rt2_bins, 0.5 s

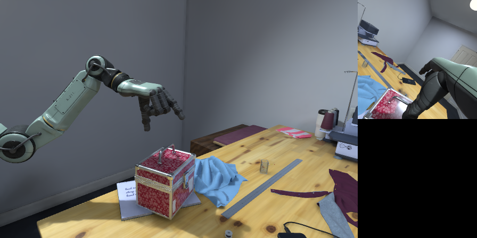R 267 -783 285, -8 -43 -90, -37 -83 43, 83, tips 19 -13 147, 20 125 148, 8 52 89, -14 48 80. Camera -379 -867 484, 96 5 -28, 6 -100 3

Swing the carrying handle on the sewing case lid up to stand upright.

1 128 128 128 128 128 128 72 128 128 128 128 128 128 128 128 128 128 128 128
